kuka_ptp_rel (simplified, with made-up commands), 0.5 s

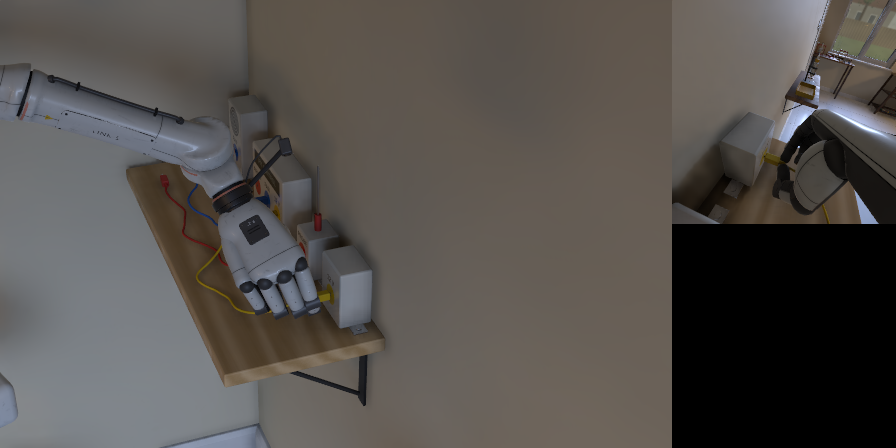R joints 31 10 103 -63 56 99, 546 -423 30, 34 -15 -93, -33 -94 3, 0, tips 24 53 155, 26 78 158, 9 62 105, -14 57 93, -30 55 85. Torso joints 308. Base. Camera -364 -1525 1050, 56 64 -52, 76 -65 1

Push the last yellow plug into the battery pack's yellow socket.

GRIP(0.2)
SET_thumb({thumb_x 1.2, thumb_y 11.2, thumb_z -5.3})
SET_index({index_x 1.5, index_y -11.2, index_z -6.4})
SET_middle({middle_x 0.3, middle_y -0.9, middle_z -9.0})
SET_ring({ring_x 0.2, ring_y 0.5, ring_z -6.7})
SET_little({little_x 1.1, little_y 2.0, little_z -7.2})
